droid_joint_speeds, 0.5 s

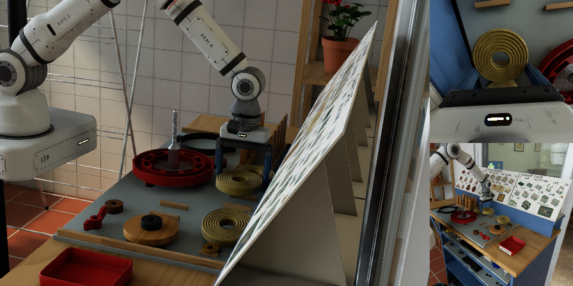R joints -10 44 91 0 45 -88, 648 104 78, 1 0 -100, -99 -15 -1, 104. Torso joints 549. Base. Camera 1111 -1098 604, -39 86 -33, 90 43 6

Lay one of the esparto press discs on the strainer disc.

[-0.17, -0.58, 0.42, -0.13, 0.19, 0.25, 0.16, 0.000, 0.000, 0.000, 0.000]
